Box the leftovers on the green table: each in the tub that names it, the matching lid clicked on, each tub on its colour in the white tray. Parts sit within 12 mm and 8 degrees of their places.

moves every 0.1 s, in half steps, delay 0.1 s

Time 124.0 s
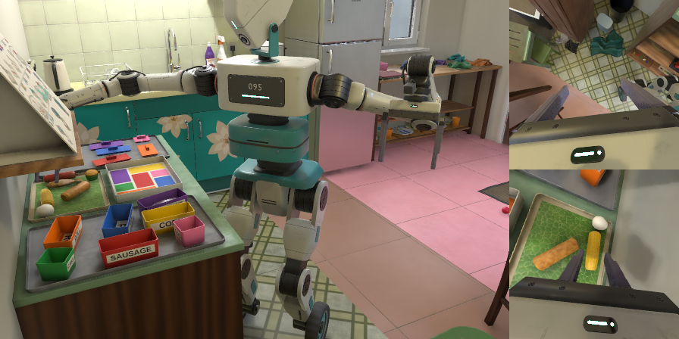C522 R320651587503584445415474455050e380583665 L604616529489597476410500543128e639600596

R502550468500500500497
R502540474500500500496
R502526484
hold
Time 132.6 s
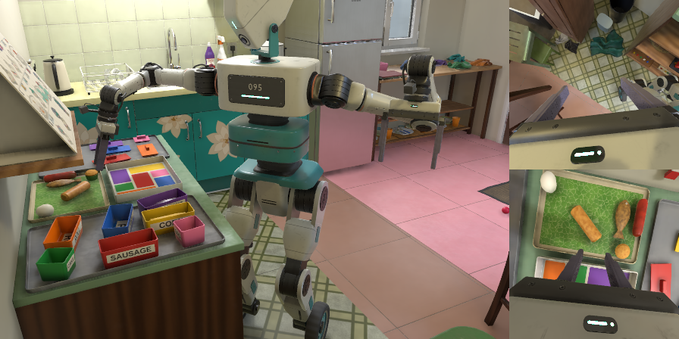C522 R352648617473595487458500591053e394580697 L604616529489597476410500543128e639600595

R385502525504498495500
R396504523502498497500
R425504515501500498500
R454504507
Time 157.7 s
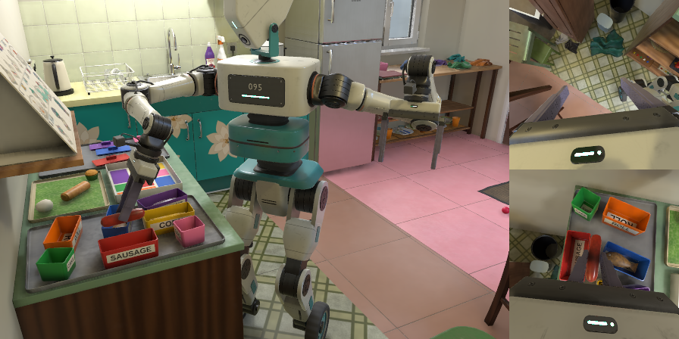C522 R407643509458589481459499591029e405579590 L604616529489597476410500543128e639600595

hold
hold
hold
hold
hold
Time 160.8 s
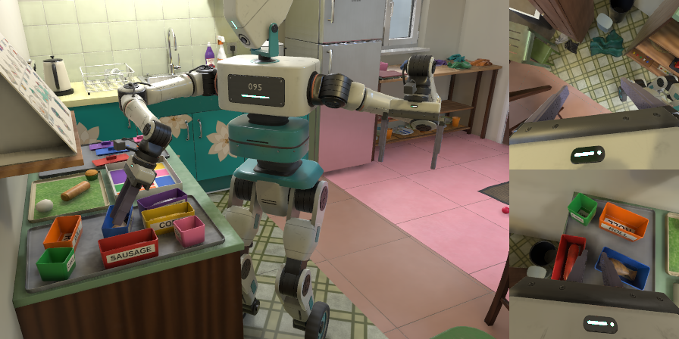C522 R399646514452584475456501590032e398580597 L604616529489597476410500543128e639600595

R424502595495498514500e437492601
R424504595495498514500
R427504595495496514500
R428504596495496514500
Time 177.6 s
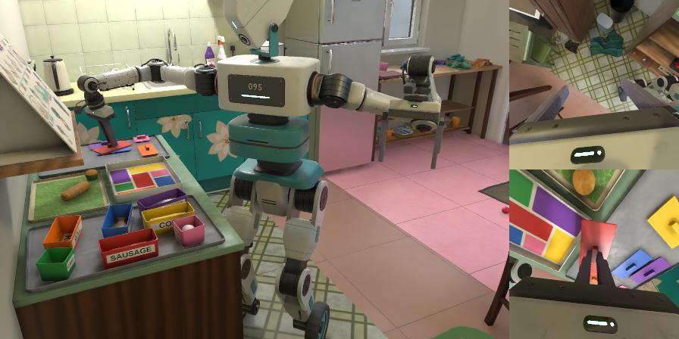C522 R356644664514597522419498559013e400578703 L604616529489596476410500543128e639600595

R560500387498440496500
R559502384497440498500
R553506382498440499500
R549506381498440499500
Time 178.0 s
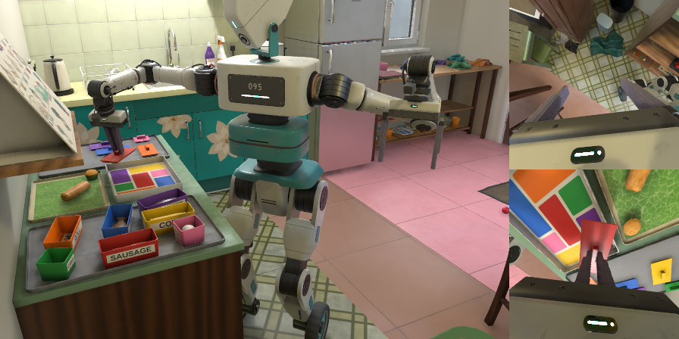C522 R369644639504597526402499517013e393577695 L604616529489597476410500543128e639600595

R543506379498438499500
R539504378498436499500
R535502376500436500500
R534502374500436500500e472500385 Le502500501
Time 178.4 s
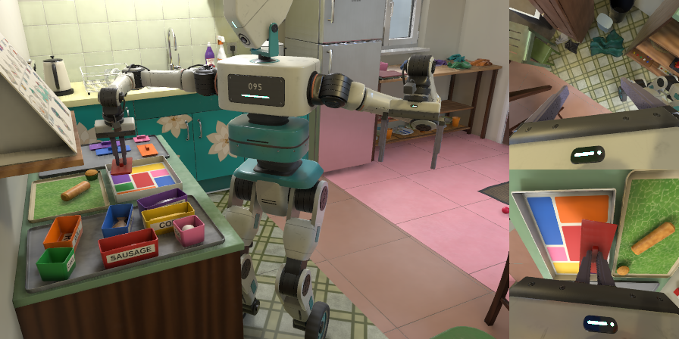C522 R378645613492597525405500470013e382578674 L604616529489597476410500543128e639600595

R531498375498436499500
R528494372498436499500
R528496372498438499500
R526496371497438500500
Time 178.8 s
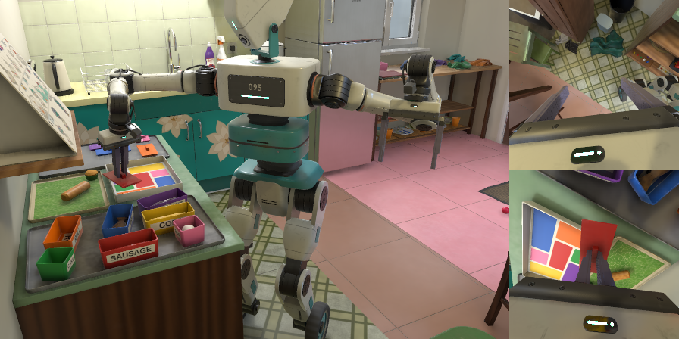C522 R385645585482596519430501429013e378578648 L604616529489596476410500543128e639600595

R529494371497436500500
R532494370499434502500
R533498372497434500500
R535500373497432500500
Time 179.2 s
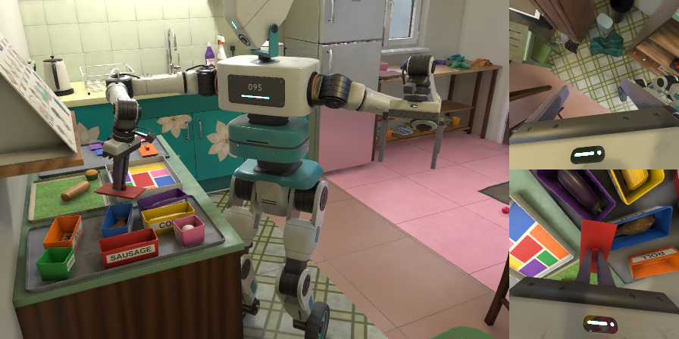C522 R391644557475597508472501404013e382578625 L604616529489597476410500543128e639600595

R538502373497432500500
R542504373498432499500
R540504379498440499500
R535502393497450500500
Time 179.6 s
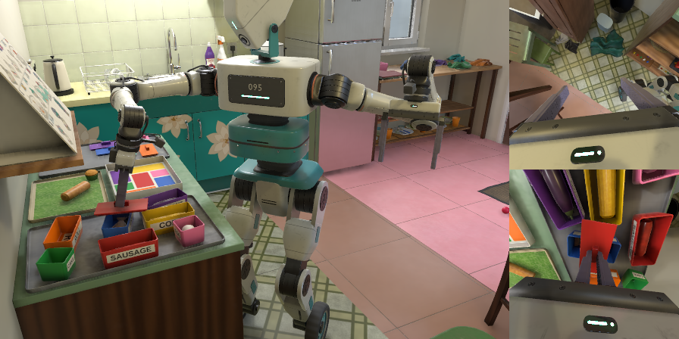C522 R400644529475597495522501403013e391578606 L604616529489597476410500543128e639600595

R524502423497468500500
R514502453497486500500
R504500478
hold
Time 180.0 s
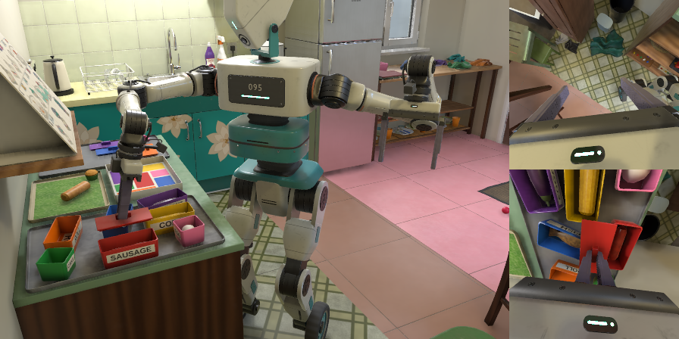C522 R405645514477597489541500409013e401579594 L604616529489597476410500543128e639600595

R498500499
hold
hold
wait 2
R505502486
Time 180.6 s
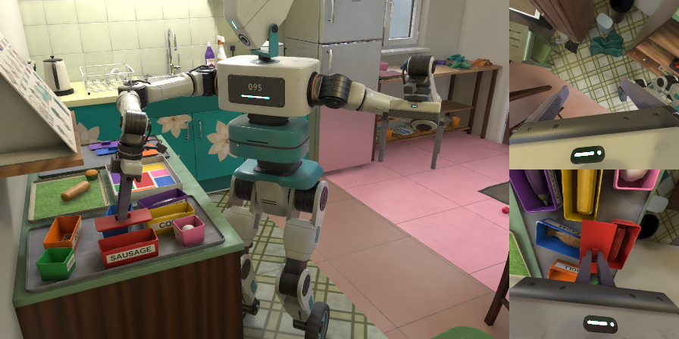C522 R405645514477597489541500409013e401579594 L604616529489597476410500543128e639600595

R513504470
R522508449
R526510437
R524512446
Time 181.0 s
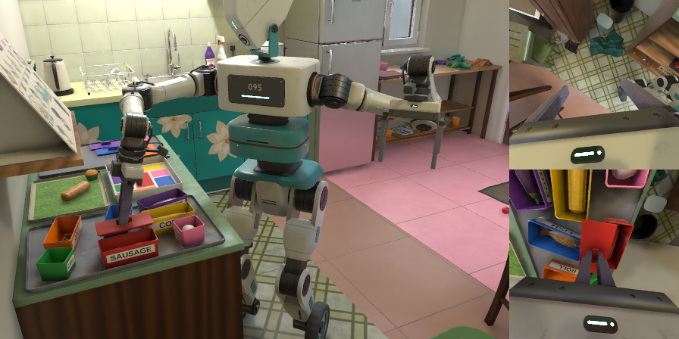C522 R408646508477597490541500409013e408579588 L604616529489596476410500543128e639600595

R517512462
R507516478
R503518490
R500522497
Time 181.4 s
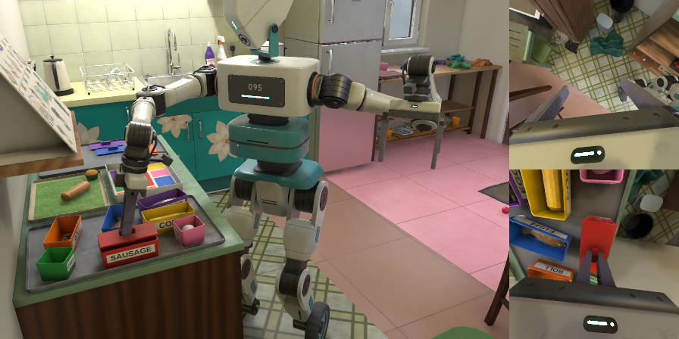C522 R412649499477597489541500409013e419581581 L604616529489596476410500543128e639600595

R500524500
R500528500
R500540500
R500542500
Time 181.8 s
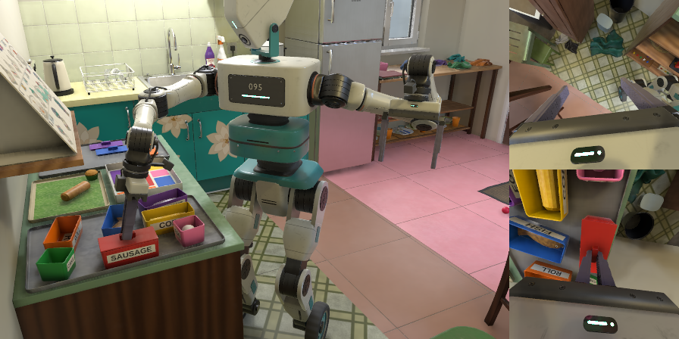C522 R412651498476596489541499409013e420582580 L604616530489596476410500543128e639600595

hold
hold
R499524502
R499502502
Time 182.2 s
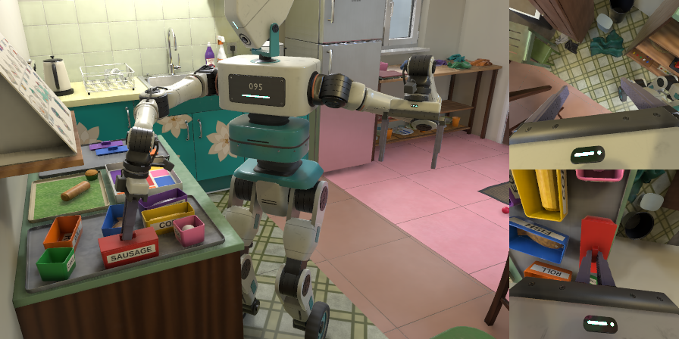C522 R412651498476596489541499409013e421582580 L604616530489596476410500543128e639600596

R498464506500502500500
R495422516500510500500
R489400544500530500500
R481412574501548498500
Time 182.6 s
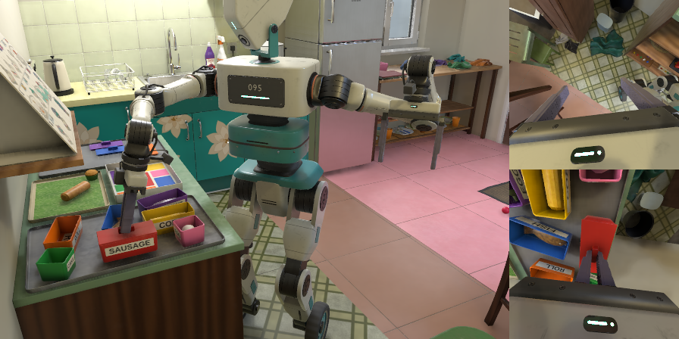C522 R411644500476596489538499407013e417578582 L604616529489597476410500543128e639600595

R471440596501554498500
R469466612501552498500
R469488622501548498500
R469500625503546500500
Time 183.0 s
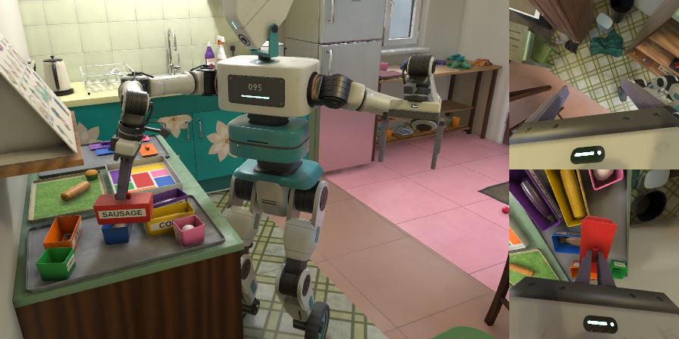C522 R406630519474597498502499400013e403571592 L604616529489597476410500543128e639600595

R472508625503544500500e438496581
R475512624503542500500e445486584
R476512626503542500500e450492591
R479510625501544498500e458502591
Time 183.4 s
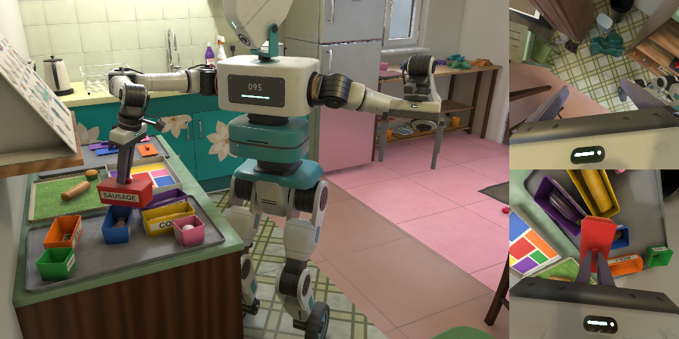C522 R400631546475597507470499405013e389570611 L604616529489597476410500543128e639600595

R482508625501544498500
R483504626503542500500
R486502626503542500500
R489500625501542498500
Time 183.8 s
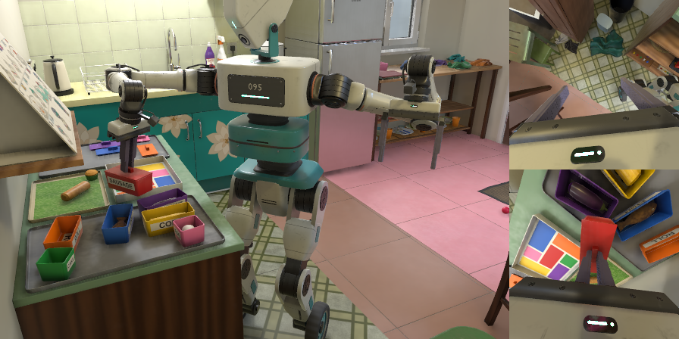C522 R395632573478597514442499419013e380572632 L604616529489597476410500543128e639600595

R489500625501542498500
R491498627503540500500
R491498627503538500500
R490496624503534500500
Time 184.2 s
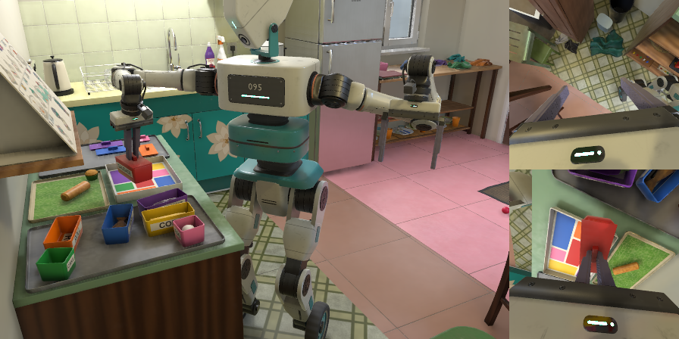C522 R393632600484597520420499440013e378575657 L604616529489597476410500543128e639600595

R489496613501528498500
R490494598501520498500
R493496571503512500500
R495496542
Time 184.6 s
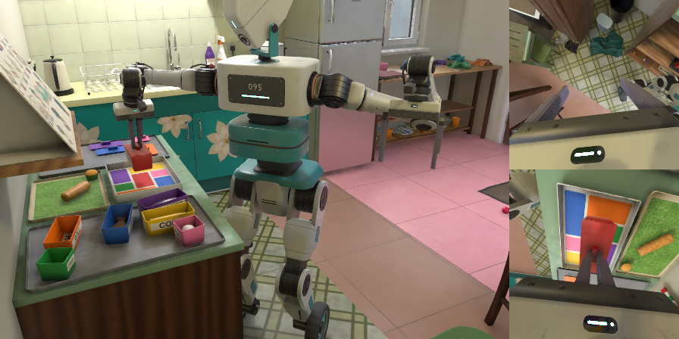C522 R391631624490597523409500458013e385578682 L604616529489596476410500543128e639600595

R498498519
hold
R500500500
hold
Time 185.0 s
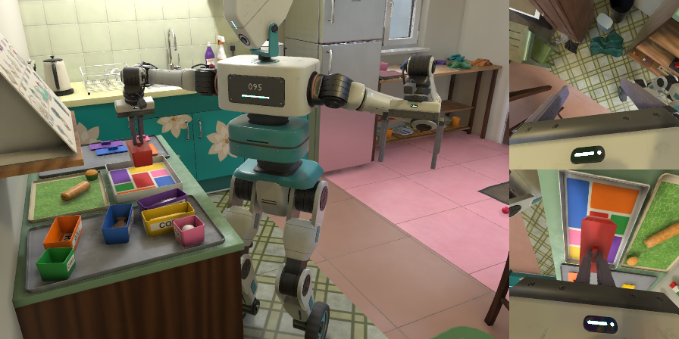C522 R390631630490597524408500460013e388579687 L604616529489596476410500543128e639600595

hold
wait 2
R498512499497500500500
R497528500496500499500
R499540502
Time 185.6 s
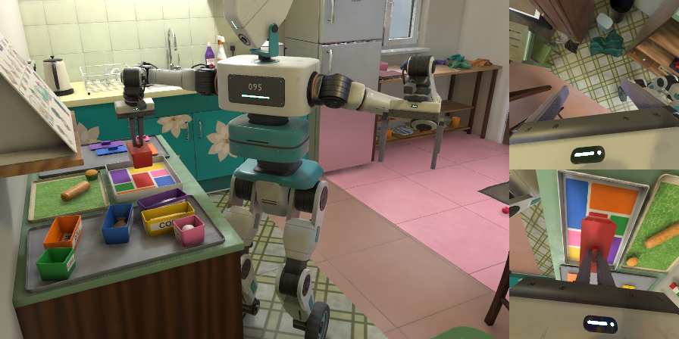C522 R390633630490597523408500460013e388579688 L604616529489597476410500543128e639600595

R500546500
R500550500
R500550500
R500544500
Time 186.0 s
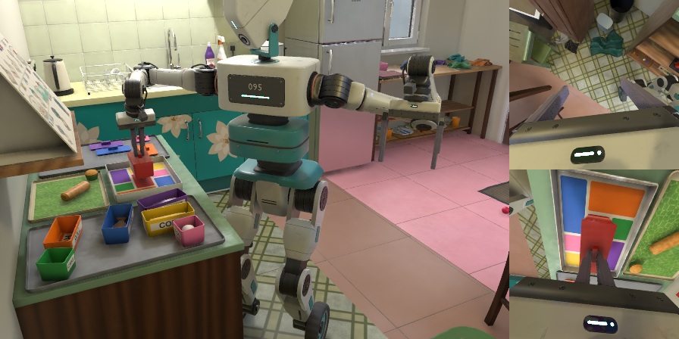C522 R390644630490597522408500460013e389579689 L604616529489597476410500543128e639600595

R500538500
R500528500
R500518500
R500508500
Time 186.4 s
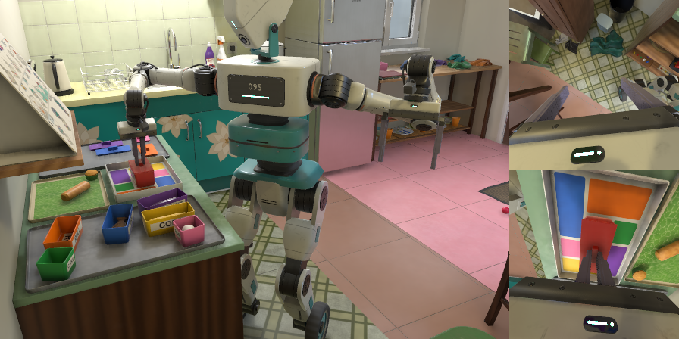C522 R390651630490597523408500460013e389578689 L604616529489596476410500543128e639600595

R500508500
hold
hold
R499508502497500498512
Re508506509
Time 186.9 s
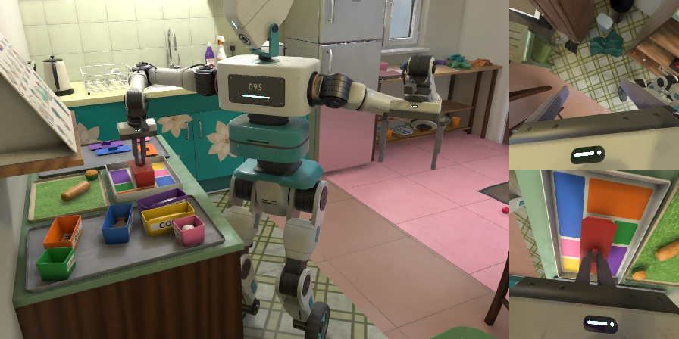C522 R390651630489597524408500460013e388578688 L604616529489596476410500543128e639600596

hold
hold
hold
hold
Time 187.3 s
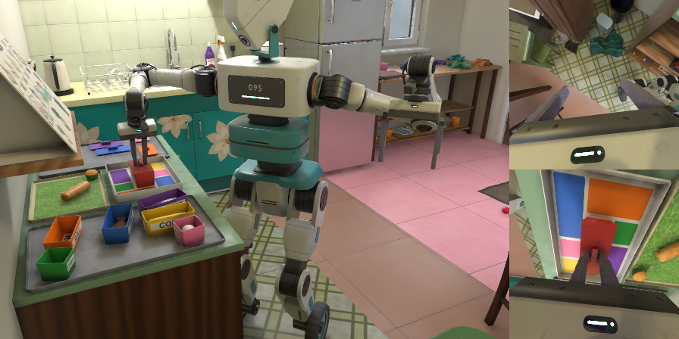C522 R390652630490597523408500460025e389579689 L604616529489596476410500543128e639600595

R500494500
R500476500
R486464522
R462468556e544506561
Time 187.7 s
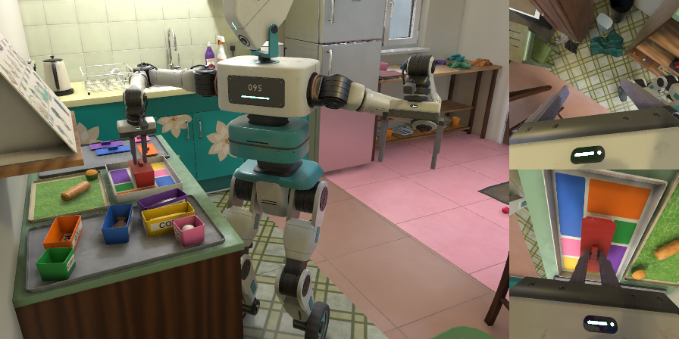C522 R389649630490597522408500460025e389579689 L604616529489597476410500543128e639600595

R441480586e563510582
R432494601e572500581
R430500607502502501531e570486569
R428500609
